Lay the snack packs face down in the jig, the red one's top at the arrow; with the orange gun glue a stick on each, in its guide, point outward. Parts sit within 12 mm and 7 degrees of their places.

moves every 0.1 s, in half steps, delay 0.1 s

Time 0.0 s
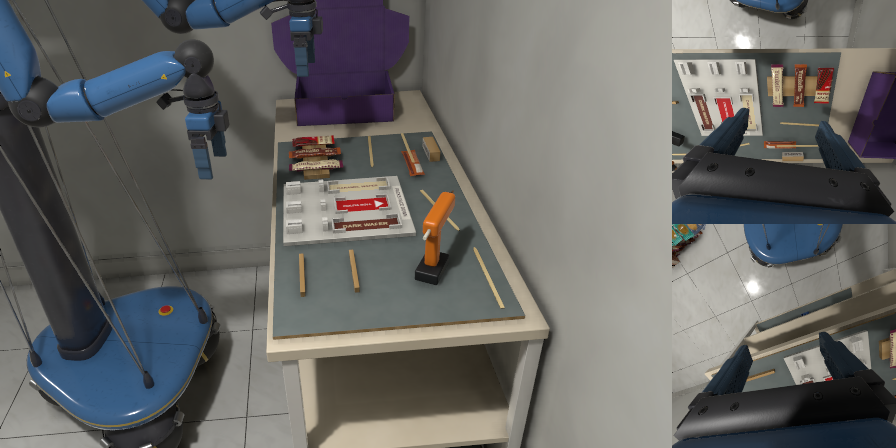C533 R428647529500600500512500599094e350602519 L477622610500600500512500599094e401587618

hold
B501499501
B504498502
B509496504
B514495506
L504502498 B518493508
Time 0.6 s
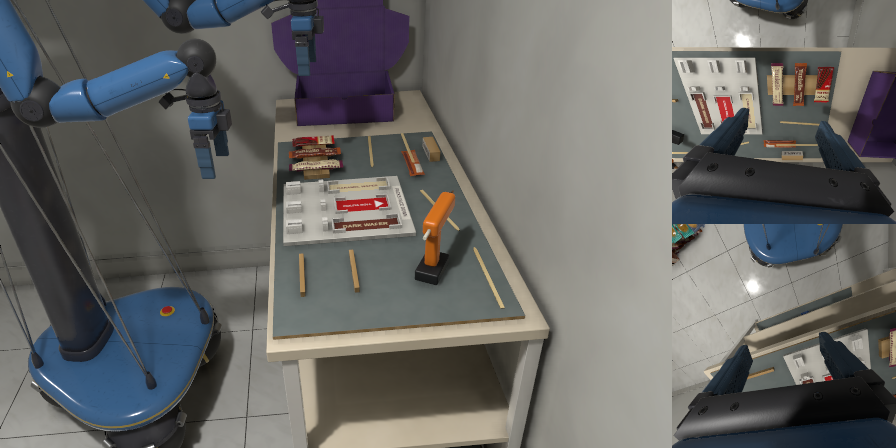C533 R431646528500600500511500599094e354602517 L479622610500600500511500599094e404587617

B521491510
B524489511
B527488513
B530488514
B532487515
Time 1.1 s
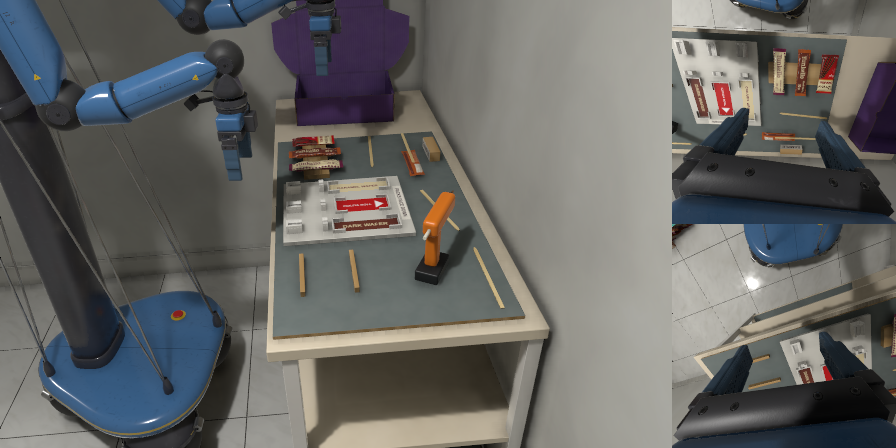C533 R447647526500600500506500600094e370602512 L491622609500600500506500600094e415587614

B533486515
B534485516
B535486516
B534486516
B533486516
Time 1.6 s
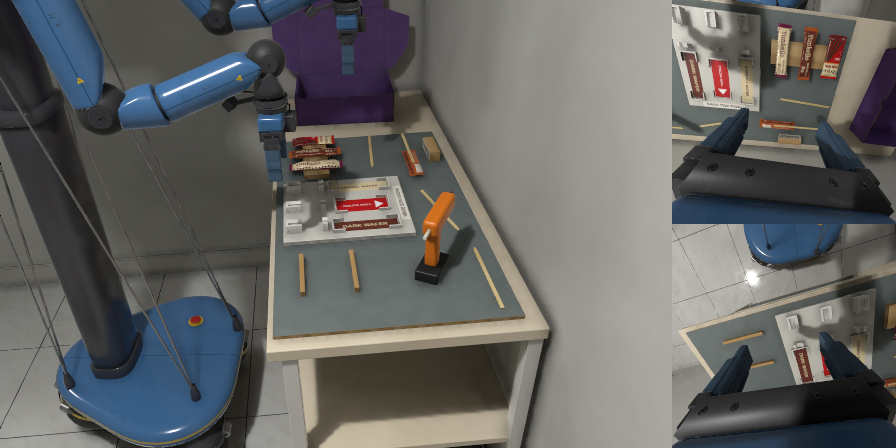C533 R468647523500600500500500600094e391602505 L507622610500600500500500600094e430587609

B532486515
B530488514
B528489513
B525490512
B522490510
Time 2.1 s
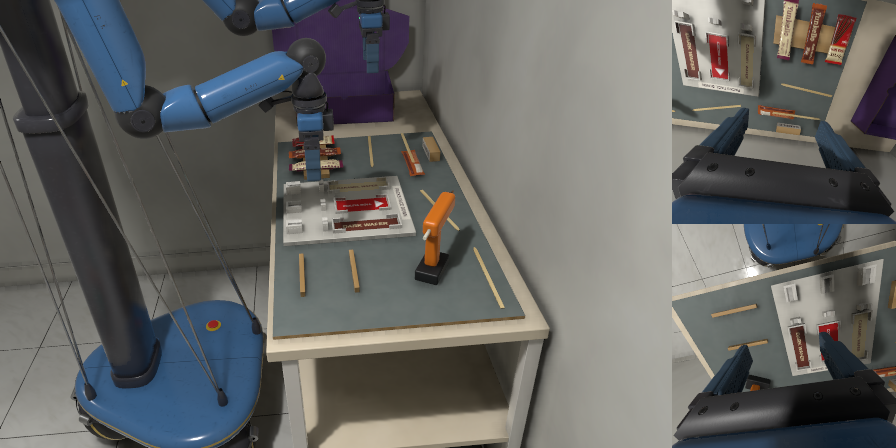C533 R486647523500600500495500600094e410602500 L520622611500600500495500600094e443587607

B517492508
B513494506
B509496504
B505498503
hold
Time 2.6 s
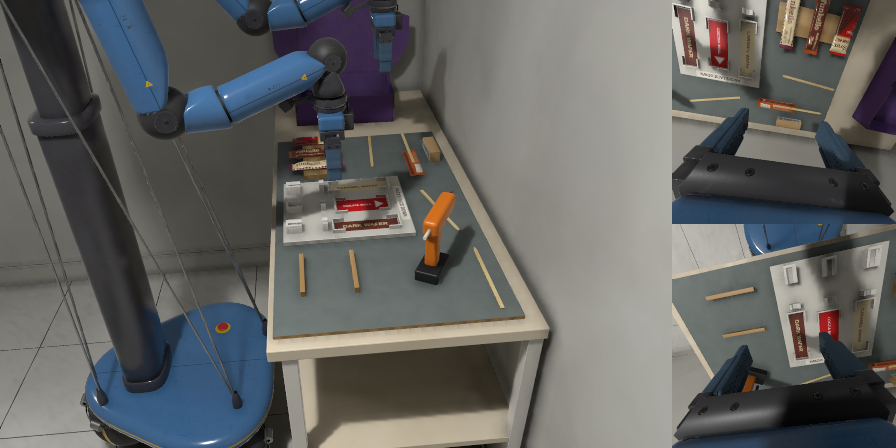C533 R493647523500600500493500600094e418602498 L526622612500600500493500600094e449587605

hold
hold
hold
hold
hold
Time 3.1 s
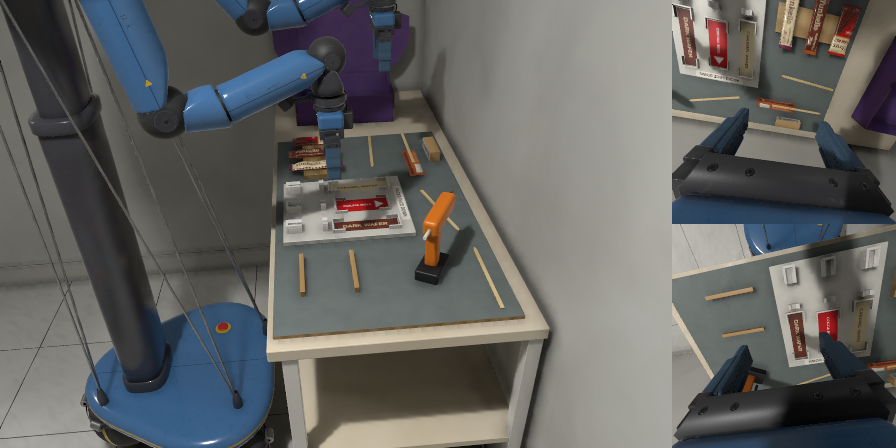C533 R493647523500600500493500600094e418602498 L525622612500600500493500600094e449587606

hold
hold
hold
R498502500 L498502500
R500516500e500516500 L500516500e500516500
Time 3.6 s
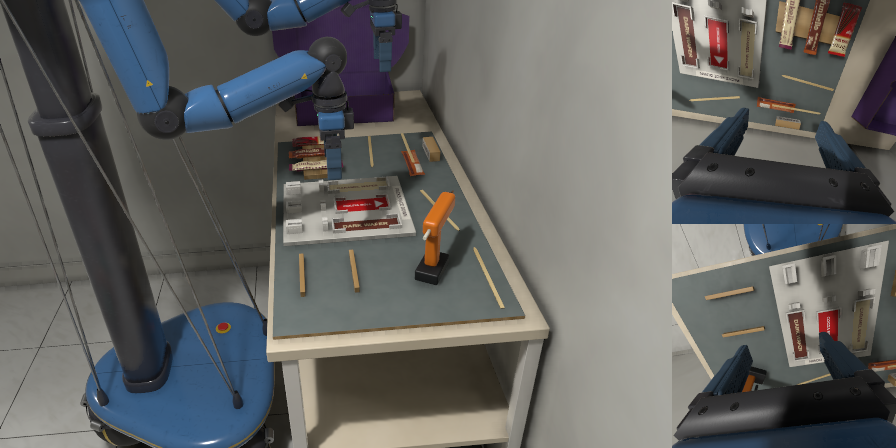C533 R493647523500600500493500600094e418602498 L525623612500600500493500600094e449587606

R500532500e500534500 L500532500e500534500
R500544500e500544500 L500544500e500544500
R502548500e498542500 L502548500e498544500
R500548500e500540500 L500548500e498542500
R500538500e500540500 L498538500e500540500
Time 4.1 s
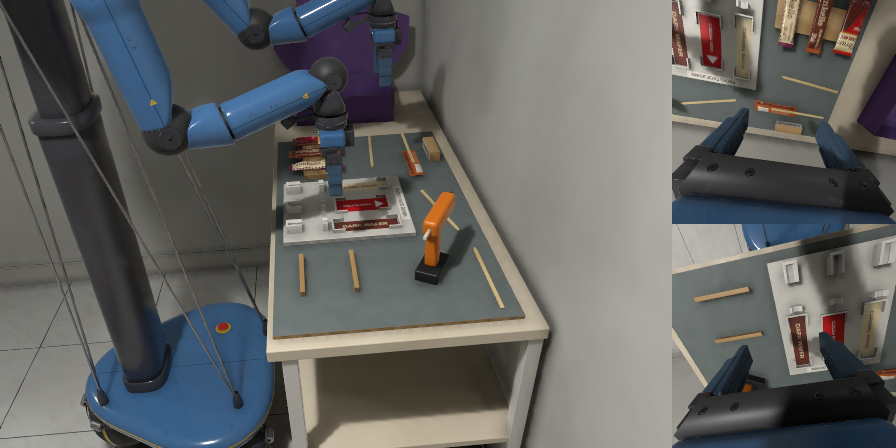C533 R493659523500600500493500600094e418613498 L525634612500600500493500600094e448597606

R498522500e502536500 L498522500e502534500
hold
hold
hold
hold
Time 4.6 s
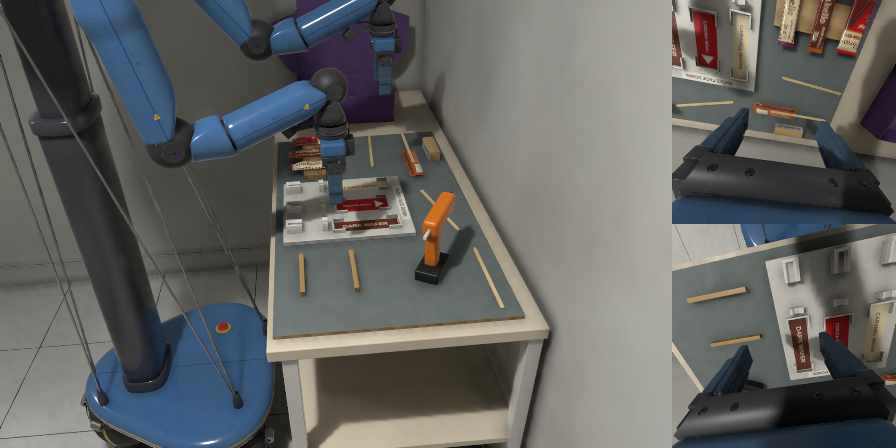C533 R493662523500600500493500600094e418617498 L525637612500600500493500600094e449602606

hold
L492506498500500500467
L480514495
L462526493
L446538490
L430548488
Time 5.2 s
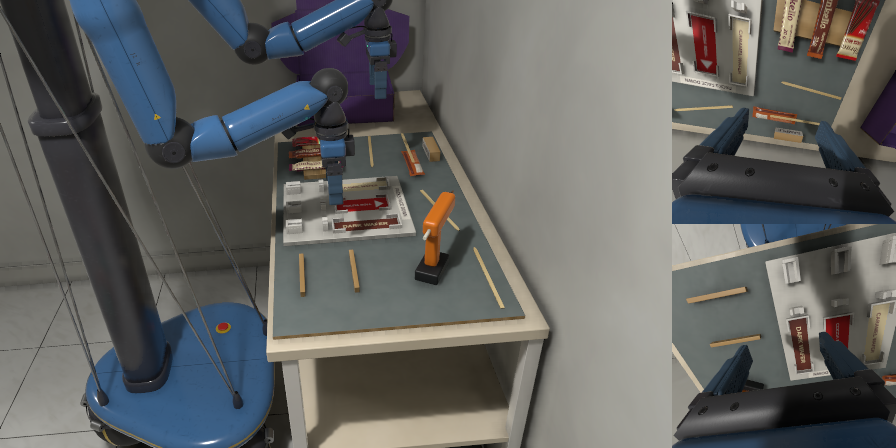C533 R493662523500600500493500600094e418617498 L519642611500600500493500600088e441607605

L422552488
L420554485
L422556486
L422560486
L426562488500502502500
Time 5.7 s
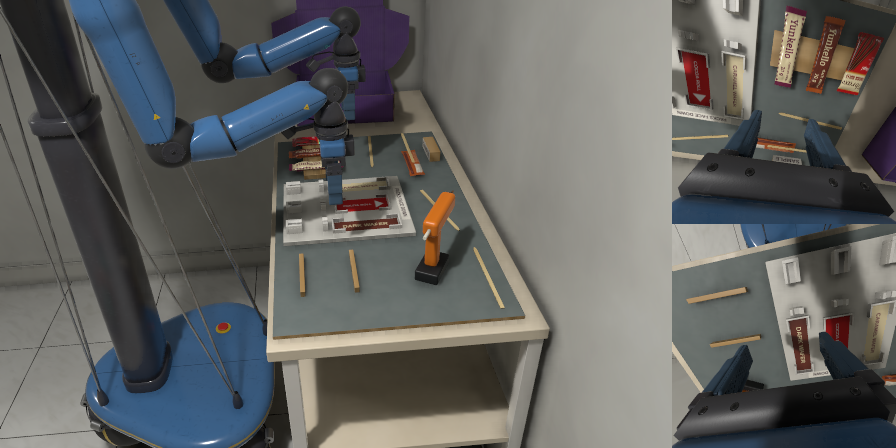C533 R493662523500600500493500600094e418617498 L498657607500600500493500600061e418616602

L434566488
L444570490
L464566493
L482556497
L492540500
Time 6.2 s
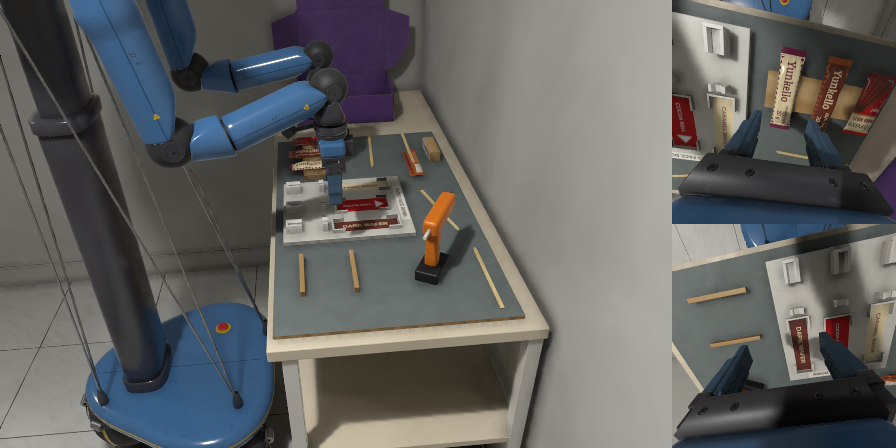C533 R493662523500600500493500600094e418617498 L484675605499600500494500600061e404618602

L498524500
L500510500
L500502500
L500500500
hold
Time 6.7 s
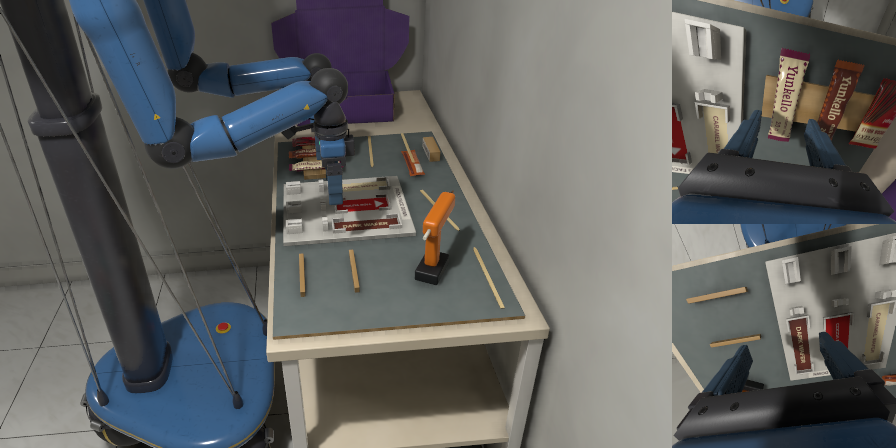C533 R493662523500600500493500600094e418617498 L483679605499600500494500600061e404618602

L500502500
L502516500
L502532500
L500540500
L500538500500500498500
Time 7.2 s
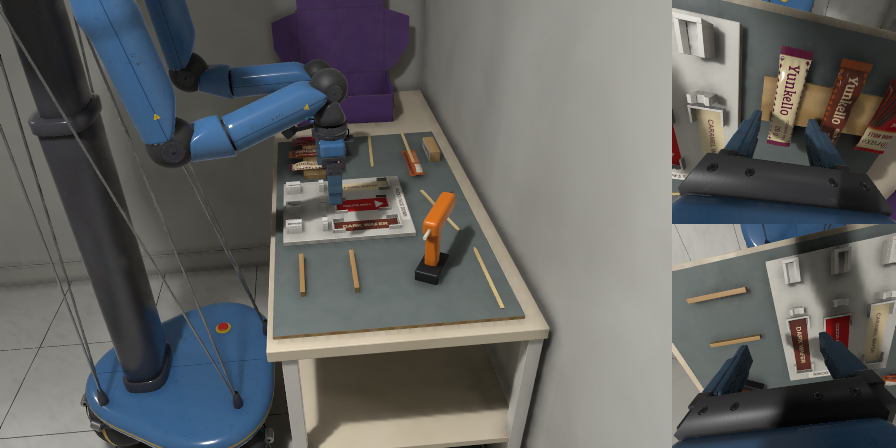C533 R493662523500600500493500600094e418617498 L484686605499600500494500600061e405618602

L500526498
L498516498
L500508500
hold
hold
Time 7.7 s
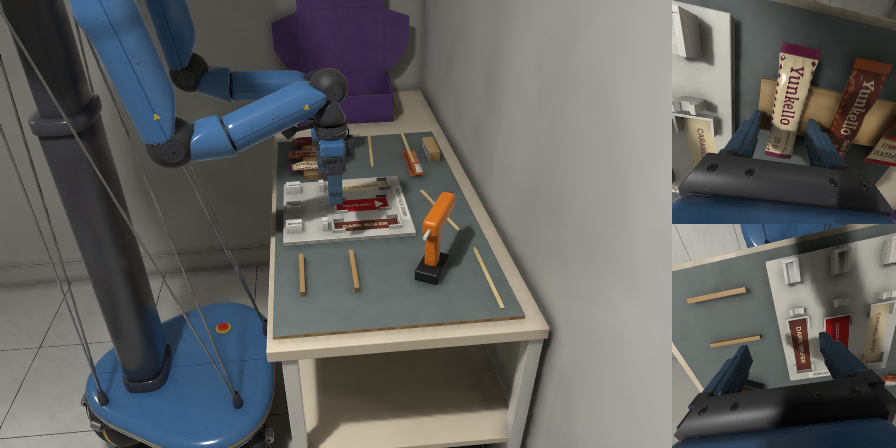C533 R493662523500600500493500600094e418617498 L484690604500600500494500600061e405618602

hold
L498498500500500500474
hold
hold
L500500500
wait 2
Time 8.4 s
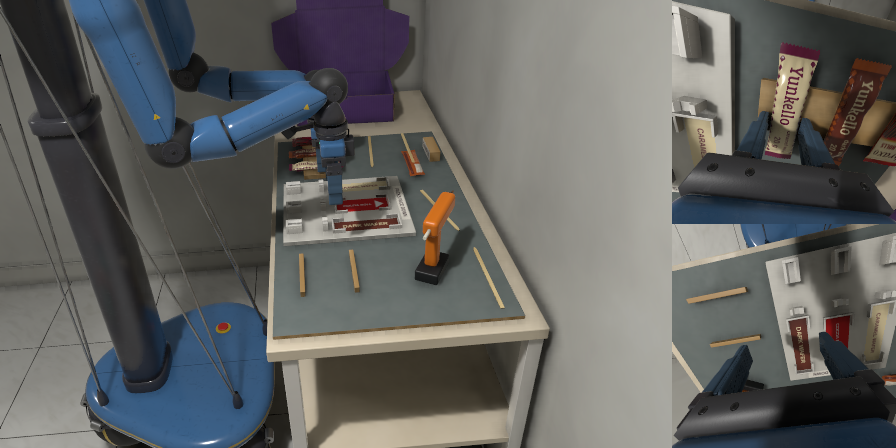C533 R493662523500600500493500600094e418617498 L483690604500600500494500600038e405618602

hold
hold
R500498504506500500467 L500488500
R500498510512500500500 L500474500498500500500
R501496518524500501500 L502456494486500500500
R501494526536500503500 L502442488472500499500
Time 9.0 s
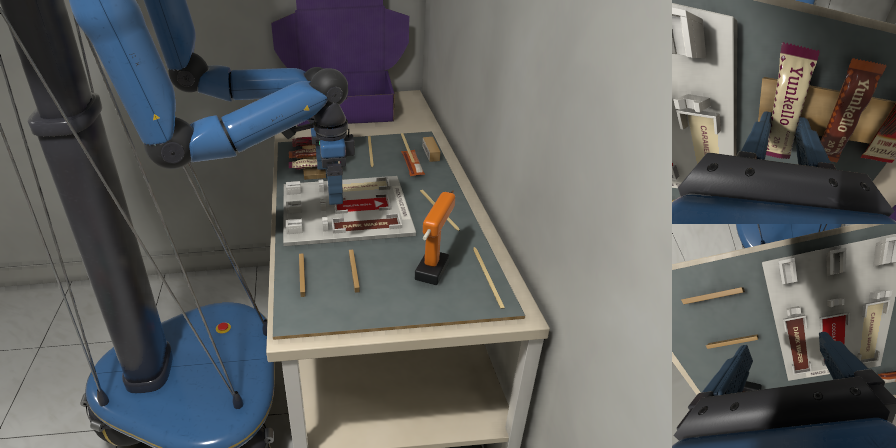C533 R493662525500600507493493599094e418618498 L484686604500600498494502600037e404618602

R499492534544500503500 L505436480458500497500
R501490538550500504500 L509436470448500496500
R501490540552500504500 L515440460444500496500
R501490540552500504500 L518446453444500496500
R499488538552500504500 L520454445444500496500
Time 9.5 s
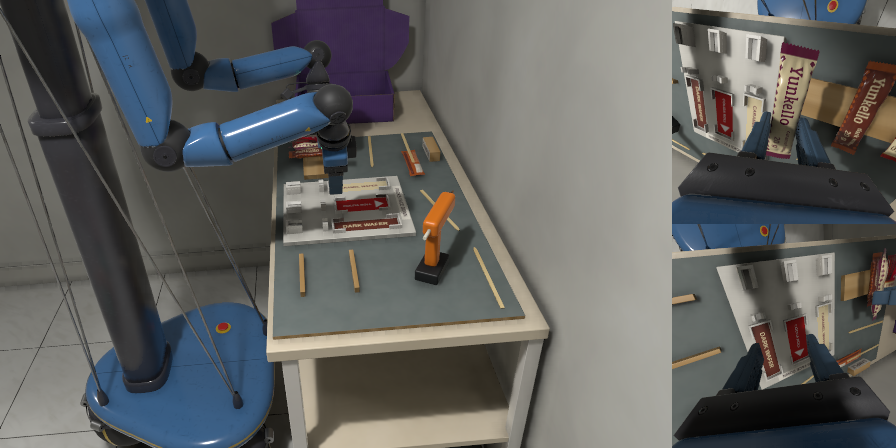C533 R493659534496587549493451587061e416618495 L486669596503589455494545589037e407618604

R499488538552500504500 L524460439444500496500
R499488538552500504500 L526466437442500496500
R497486536552500504500 L528470437442500496500
R497486534552500504500 L526474437444500496500
R499486534552500506500 L526474437444500496500
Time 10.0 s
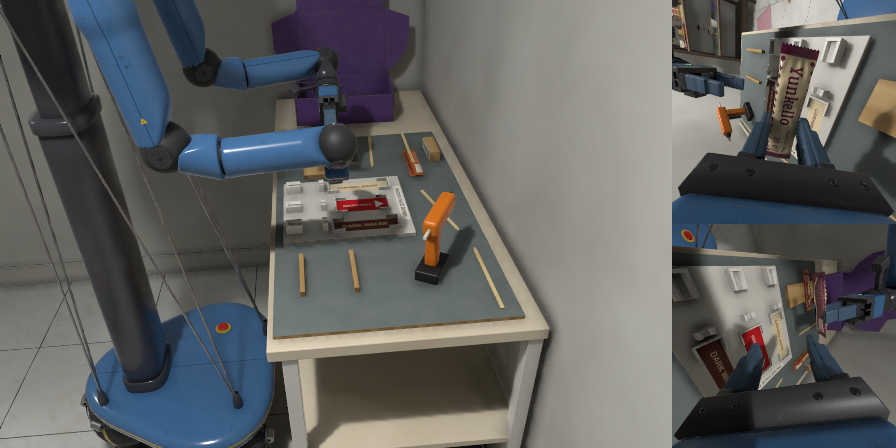C533 R492656545494553585496415553061e417618494 L493659579506554416497584554037e415617607

R499484534552500504500 L526474439444500496500
R499484532552502504500 L526474445448498496500
R497486532550502504500 L521478455456498497500
R497488534542500503500 L515482466464500497500
R497492540524500503500 L511488478476500497500
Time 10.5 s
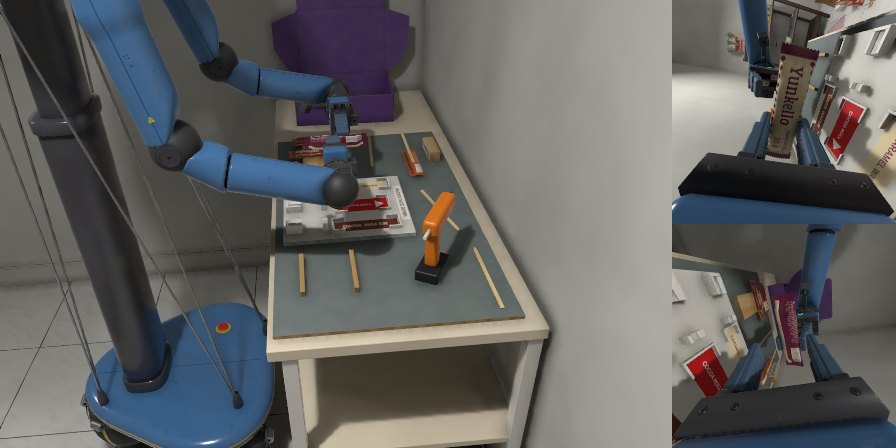C533 R492652554493507600499400507061e423617494 L500653565507509401499600509037e426613608

R497496542508500500500 L506492486488500500500
R495500536 L500496494496500500500
R495500530
R497500520
R500500510
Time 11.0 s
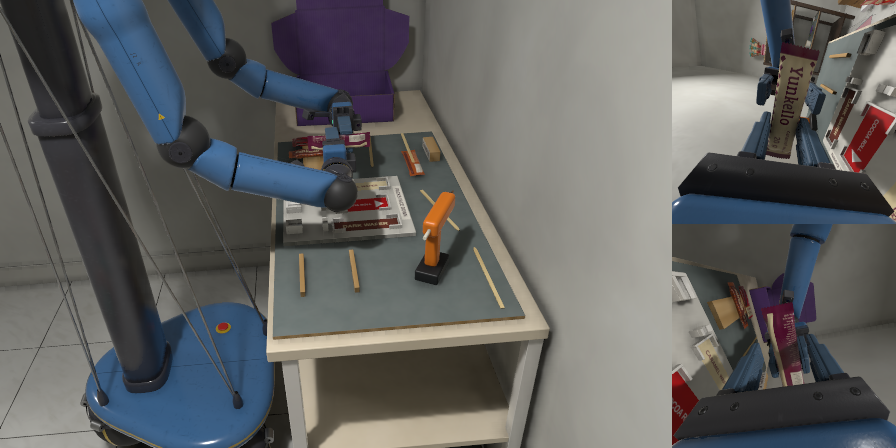C533 R491652564493500600500400500061e424616496 L501651562507500400500600500037e428613607

R500500504
hold
hold
hold
R500498500500500500474
hold
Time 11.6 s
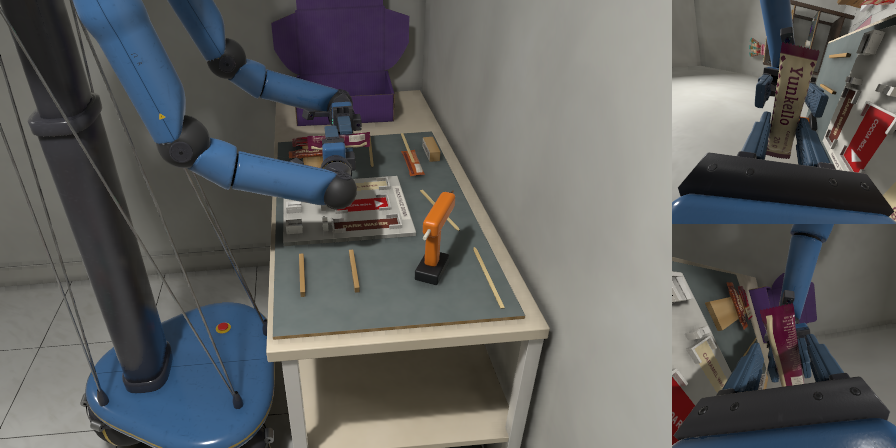C533 R491652565493500600500400500061e424616496 L501651562507501400500600501037e428613607

R500500500
hold
hold
L500498500498500500500
hold
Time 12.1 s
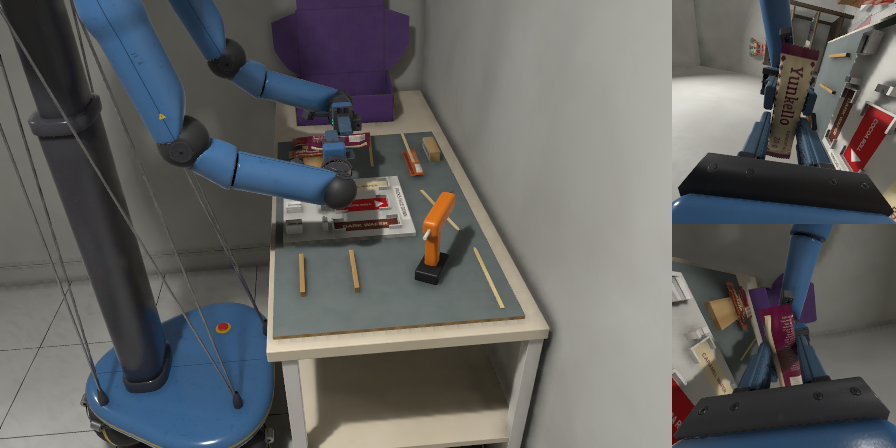C533 R492652565493500600500400500037e424616496 L501652562507500400500600500037e428613607

hold
L500498500500500500538
hold
hold
hold
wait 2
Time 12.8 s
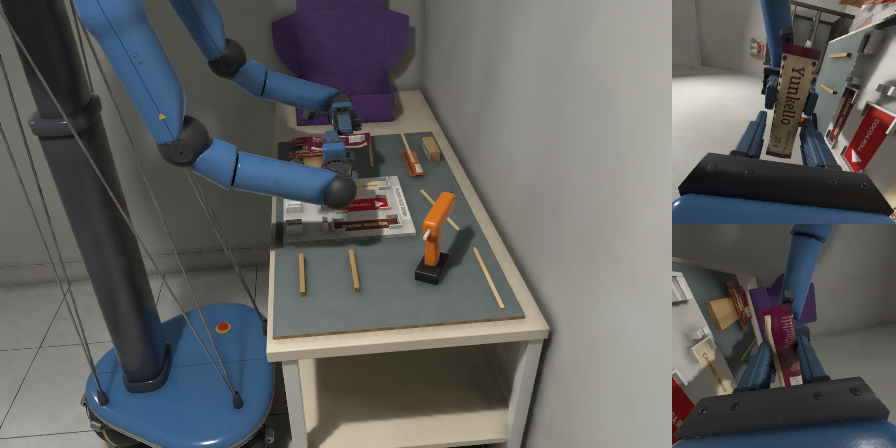C533 R492652565493500600500400500037e424616496 L501651562507500400500600500062e428613608

hold
hold
hold
R502500504 L498500510
R504502508 L497500526
R508508514492500500500 L494502550506500500500
